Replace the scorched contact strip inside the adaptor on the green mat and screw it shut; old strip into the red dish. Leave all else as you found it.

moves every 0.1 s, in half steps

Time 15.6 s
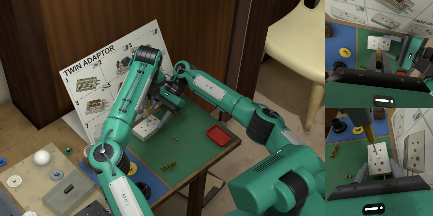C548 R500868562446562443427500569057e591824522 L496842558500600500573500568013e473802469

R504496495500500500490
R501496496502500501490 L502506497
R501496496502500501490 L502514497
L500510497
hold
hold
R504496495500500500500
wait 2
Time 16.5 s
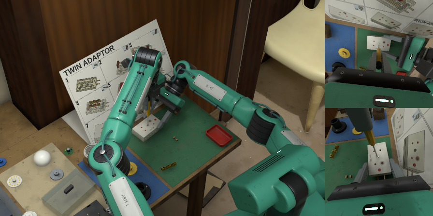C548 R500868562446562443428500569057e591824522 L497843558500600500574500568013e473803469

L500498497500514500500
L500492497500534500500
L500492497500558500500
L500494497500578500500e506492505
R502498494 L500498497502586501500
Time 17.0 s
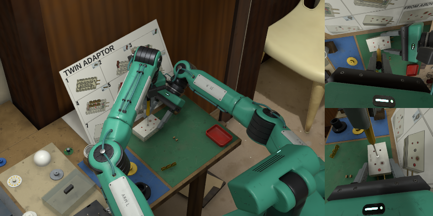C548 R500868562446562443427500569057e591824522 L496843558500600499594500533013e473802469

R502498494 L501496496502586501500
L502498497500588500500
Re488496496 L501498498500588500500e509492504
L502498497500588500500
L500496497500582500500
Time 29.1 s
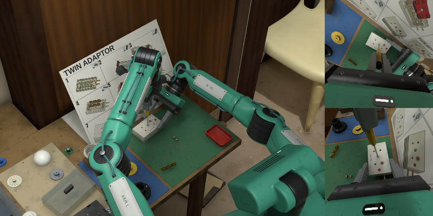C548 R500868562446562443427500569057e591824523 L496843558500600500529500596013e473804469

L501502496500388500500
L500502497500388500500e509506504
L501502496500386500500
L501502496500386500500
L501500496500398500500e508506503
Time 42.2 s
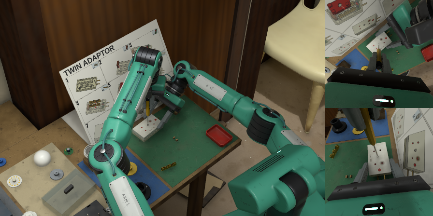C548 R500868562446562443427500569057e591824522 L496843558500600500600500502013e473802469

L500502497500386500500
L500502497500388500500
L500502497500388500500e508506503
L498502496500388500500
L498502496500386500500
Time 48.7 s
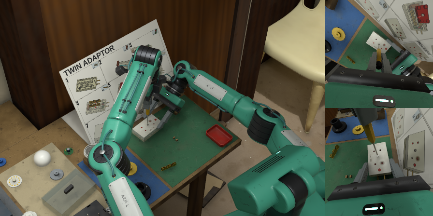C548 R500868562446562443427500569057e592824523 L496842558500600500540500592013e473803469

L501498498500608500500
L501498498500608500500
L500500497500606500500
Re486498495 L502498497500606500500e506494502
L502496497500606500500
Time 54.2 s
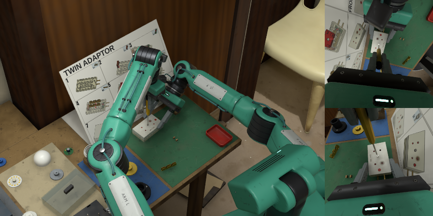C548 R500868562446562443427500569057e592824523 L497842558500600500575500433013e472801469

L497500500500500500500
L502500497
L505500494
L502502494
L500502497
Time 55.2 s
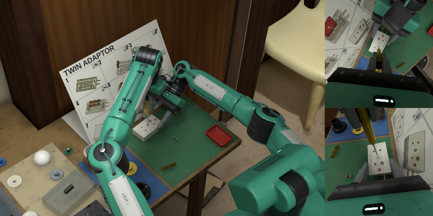C548 R500868562446562443427500569057e591823522 L497843558500600500592500461013e473801469

L500502497500388500500e508506503
L500502497501386498500
L498502496501386498500
L500502497500386500500e508502503
L500502497500386500500
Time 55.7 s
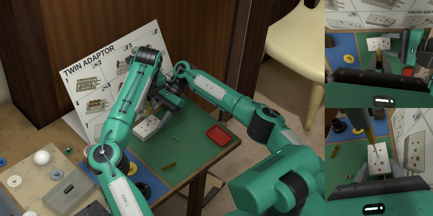C548 R500868562446562443427500569057e591824523 L496843558500600500580500560013e473802469

L500502497500388500500
L498502496501388498500
L498502496501386498500
L499502494500386500500e506508502
L501502496500386500500
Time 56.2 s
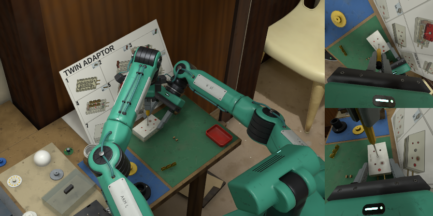C548 R500868562446562443427500569057e591824523 L496842558500600500488500599013e473804469

L501502496500388500500
L501502496500388500500e510504507
L501500496500396500500
L501496496500448500500
L500490497500510500500
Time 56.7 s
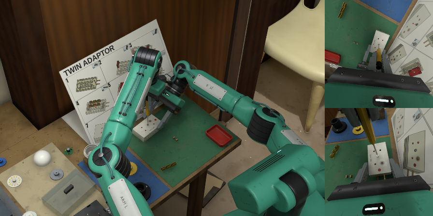C548 R500868562446562443427500569057e591824523 L496842558500600500417500555013e473805469

L500490497500560500500
L501492498500592500500
Re486500495 L501496498499604502500e508488503
L501498498499606502500
L500498497500606500500
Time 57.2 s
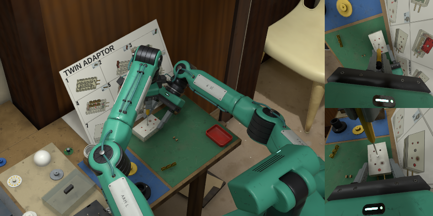C548 R500868562446562443427500569057e592824523 L496841558499600500472500596013e473803469

L500498497500606500500
L500498497500606500500e505490504
L501498498500608500500
L501496498500608500500
L502498497500606500500
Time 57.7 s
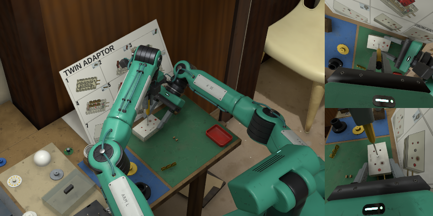C548 R500868562446562443427500569057e592824523 L496841558500600500566500575013e473802469

L502498497500606500500
Re486498495 L500498497499606502500e508492503
L500498497500606503500
L502496497502608501500
L502498497500608500500
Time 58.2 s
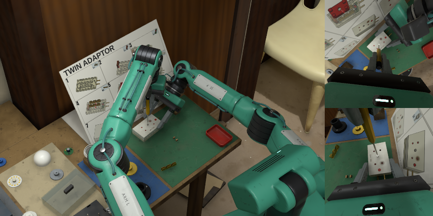C548 R500868562446562443427500569057e592824523 L497841558500600500597500475013e473801469

L501498496500598500500e506494505
L501502496500562500500
L501502496
L501502498
L497500500500500500500
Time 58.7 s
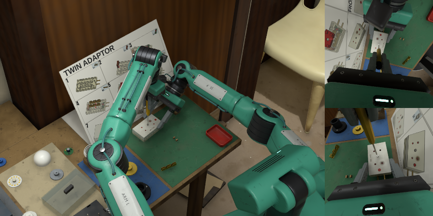C548 R500868562446562443427500569057e592824523 L497842558500600500575500433013e472800469

L500500497
L505500494
L504500495
L500502497
hold
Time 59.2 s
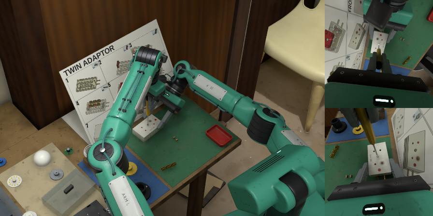C548 R500868562446562443427500569057e592824523 L497842558500600500575500433013e472800469

hold
L500502497500454500500
L500502497500408500500
L500502497500390500500e508506506
L500502497500388500500
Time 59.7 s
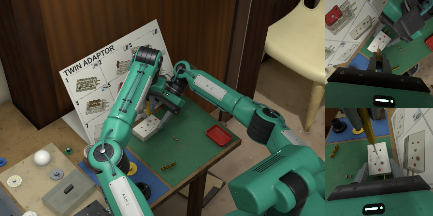C548 R500868562446562443427500569057e591824523 L497842558500600500596500471013e473801469

L500502497501386498500
L498502496501386498500e503504502
L498502496501386498500
L500502497500386500500
L500502497498388499500
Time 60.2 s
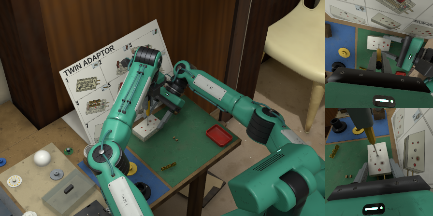C548 R500868562446562443427500569057e591823522 L496842558500600500565500576013e473802469

L500502497500388500500e508504503
L499502494500388500500
L499502494500388500500
L501502496500388500500
L501502496500386500500e508506503
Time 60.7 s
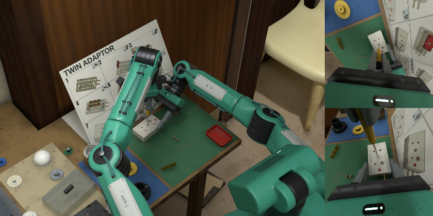C548 R500868562446562443427500569057e591824523 L496842558500600500477500597013e473804469

L501502496500386500500
L501500496500398500500
L501496496500450500500
L500490497500510500500
L500490497500560500500
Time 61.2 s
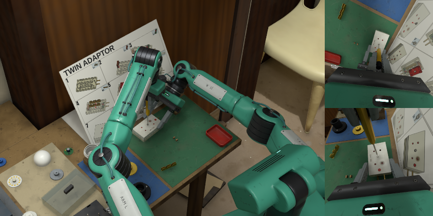C548 R500868562446562443427500569057e591824523 L496842558500600500420500560013e473805469

L500492497500592500500e506488505
L500496497500604500500e503484502
L501496498500606500500
L501498498500606500500
L500500497500606500500
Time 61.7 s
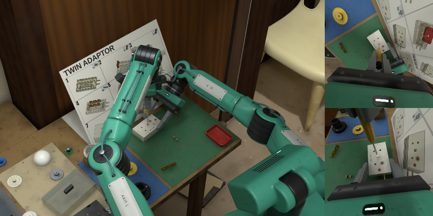C548 R500868562446562443427500569057e592824523 L496841558500600500492500600013e473803469

L500498497500606500500
L501498498499606502500e508492503
L502498497500608503500
L502496497500608500500
L500498497500606500500
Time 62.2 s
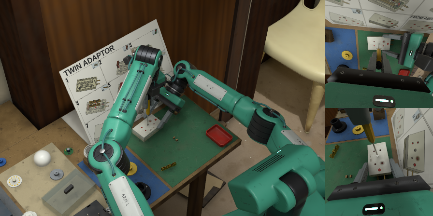C548 R500868562446562443427500569057e592824523 L496841558500600500585500552013e473802469

Re486498495 L501498498500606500500e508492503
L501498498500606500500
L502496497500606500500
L501498496502608501500
L501498496502600501500
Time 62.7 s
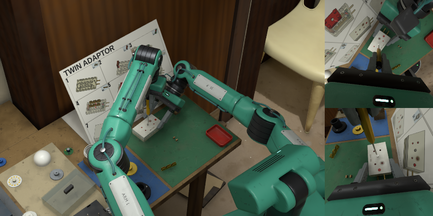C548 R500868562446562443427500569057e592824523 L497841558500600500590500456013e473801469

L501500496499562502500
L502504497e510496503
L500502500500504500500
L496500499
L501500496
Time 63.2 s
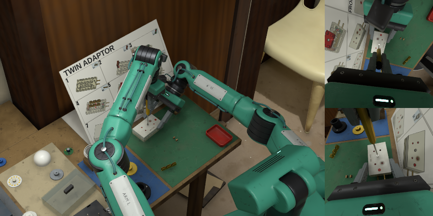C548 R500868562446562443427500569057e592824523 L496842558500600500574500433013e473800469

L505500494
L504502495
L500502497
hold
hold
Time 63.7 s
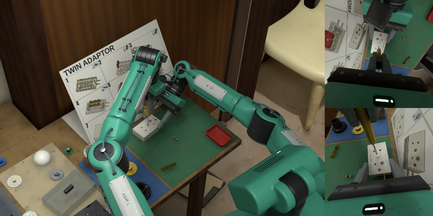C548 R500868562446562443427500569057e592824523 L497842558500600500574500433013e472800469

hold
L500502497500464500500
L500502497500430500500
L500502497500418500500
L500502497500422500500
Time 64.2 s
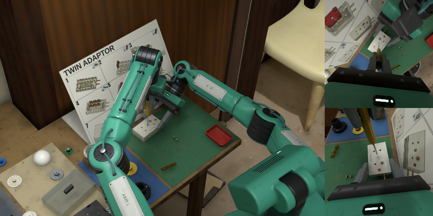C548 R500868562446562443427500569057e591824523 L497842558500600500597500475013e473801469

L500506497500450500500e504504501
L500510497
R501494496
R502494497
R502492497
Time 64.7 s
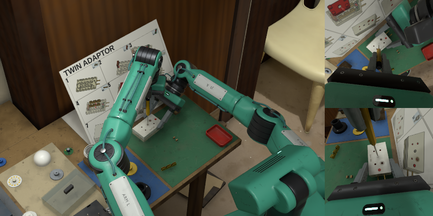C548 R500867562446562443428500569057e591824523 L496842558500600500599500489013e473801469

R502492497
hold
hold
L500498497
L500484497
L501462496
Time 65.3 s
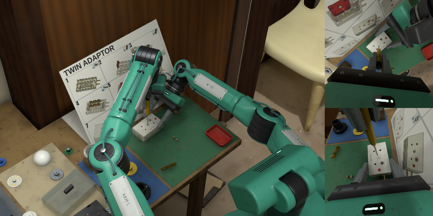C548 R500867562446562443427500569057e592824523 L496842558500600500599500489013e473801469

R502492494 L498446489
R502486494 L483446468504500501500
R504480495 L463452446506500502500
R511472495 L446466429509500501500e407498445
R527468497 L443482419509500501500
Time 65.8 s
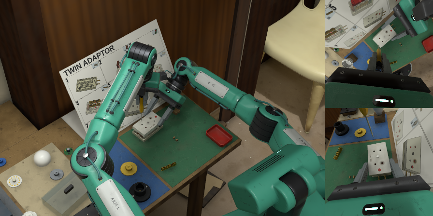C548 R501863562446562443427500569057e594823524 L490830548498600505599502489013e459797461

R558480502 L443488415508500503500
R584498507 L443490415509500504500
R597510509 L442488416509500504500
R599512507 L442490416508500503500
R589512507 L443490419508500503500e437504420
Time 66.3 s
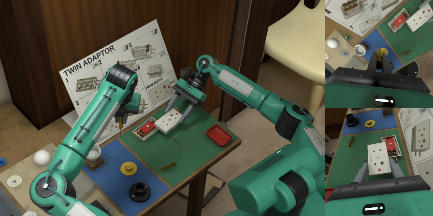C548 R522863564446562443428500569057e618827529 L474827526495599514599507489013e437801440

R575514505 L446492421508500503500
R550520502 L457492437506500502500
R529526501 L470494456
R513528499 L485498479502500501500
R506526499 L496498492
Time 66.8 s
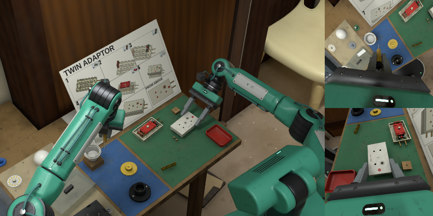C548 R534868565446562443427500569057e627831528 L465826512493598518599509490013e427801425

R501516498 L502498497500500500500
hold
hold
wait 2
R501498498500500500519
hold
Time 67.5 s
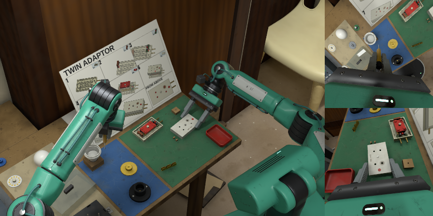C548 R534871566446562443427500569058e627832528 L465826511493598519599509490013e427801425

hold
hold
R502486497
R502464497
R491454496506500495467
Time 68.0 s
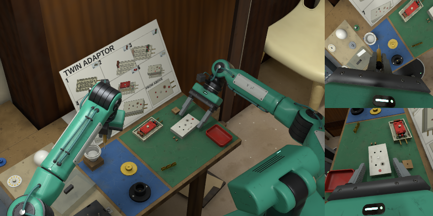C548 R534868565446562443427500569076e628830528 L465826511493598518599509490013e427801425

R471464492515500486500
R457478488522500479500
R449492488525500476500
R449498488526500474500
R449500488526500474500
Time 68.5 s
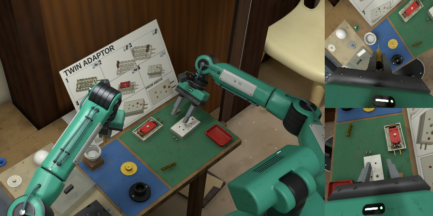C548 R523863563459580457427500569043e620821530 L465826511493598518599509490013e427801425

R449498488528500476500
R449498488528500476500
R451498489526500474500
R451496489526500474500
R451496489526500474500
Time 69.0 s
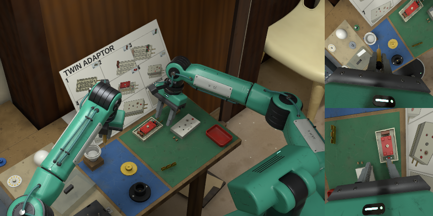C548 R509864560480596479427501569043e603812529 L465826511493598519599509490013e427801425

R451496489528500476500
R454494492526500477500
R461494492522500479500
R473496493515500486500
hold
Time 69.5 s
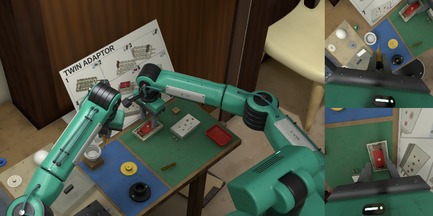C548 R497863558500600499427500569043e584805522 L464826511493598519599509490013e427801425

hold
hold
R502498497500500500500
R501506496
R502522497
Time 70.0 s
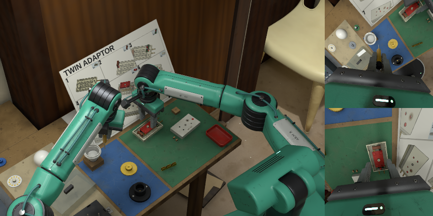C548 R497863558500600500427500569043e583805522 L465826511493598519599509490013e427801425

R504532498
R504530498
R504520498
hold
R501500498
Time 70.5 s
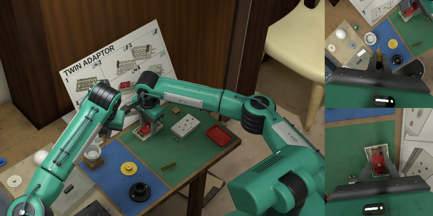C548 R497870558500600500427500569043e583809521 L465826511493598519599509490013e427801425

R501498498500500500460
R504498498500500500460
R504498498502500501467
hold
R503498500500500500500
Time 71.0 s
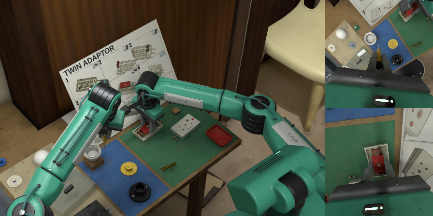C548 R497870558500600500427500569030e584809522 L465826511493598519599509490013e427801425

hold
hold
hold
R504492498
R504486498
